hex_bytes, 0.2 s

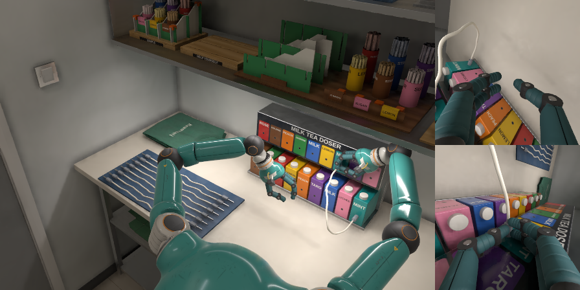R 448 852 1141, -53 66 53, -54 -74 39, 0, tips 0 -5 140, 12 9 145, -12 12 146. L 248 927 1069, 54 82 -16, -82 56 9, 20, tips 0 19 146, 12 -18 147, -12 -18 146. Base. Camera 1060, 0 55 83, 100 0 0

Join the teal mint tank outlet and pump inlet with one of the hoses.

8248177FB8008177FAFFF8007BB84F80083482F800836830800800800800800800D75800800800800800800800800800800800800
